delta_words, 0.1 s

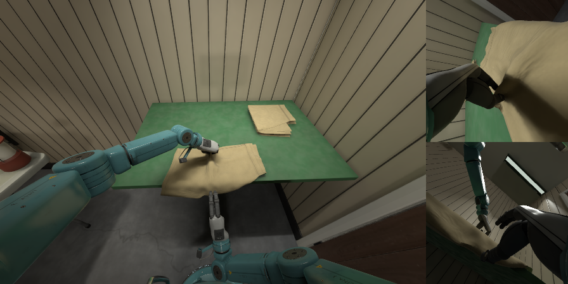R -2 577 241, -13 8 99, 0 -100 8, 75, tips 15 2 125, 21 92 125, 4 92 125. L -14 537 461, -1 91 42, -100 0 -3, 0, tips 15 -40 123, 16 -58 124, 6 -45 63. Base. Head 0 45. Camera 564, 0 71 71, 100 0 0

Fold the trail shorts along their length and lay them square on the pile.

R away 6 tipaway 0t500500500i500500500m500500500 L right 0t504473487i505527486m500500500 E499500
